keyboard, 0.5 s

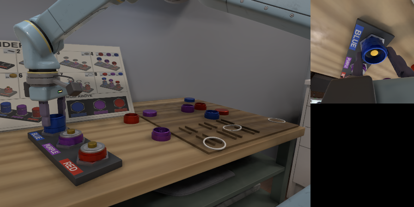R -260 152 474, 0 100 0, 17 0 98, 51. Base. Camera 206, 1 21 98, 100 -2 0

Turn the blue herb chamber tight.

> a18 w18 e60 l1 x9
